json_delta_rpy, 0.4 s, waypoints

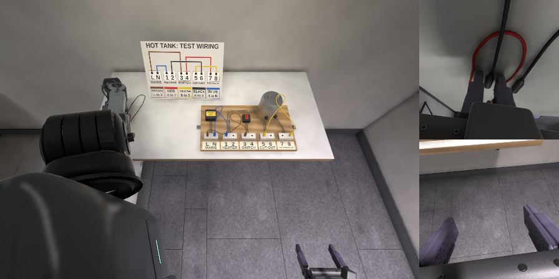R 494 -101 991, 33 68 -65, 94 -32 14, 94. L -105 721 857, -27 -36 -89, 79 -61 0, 18. Base. Head 71 63. Camera 181 60 1699, 15 43 -89, 95 -33 0

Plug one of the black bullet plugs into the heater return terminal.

{"right": {"position": {"x": -0.3, "y": 0.0, "z": -0.4}}, "left": {"position": {"x": 0.1, "y": -0.1, "z": -0.8}, "rotation": {"roll": 0.0, "pitch": 0.0, "yaw": -0.5}, "grip": 0.00}, "head": {"pan": -0.1, "tilt": 0.0}}
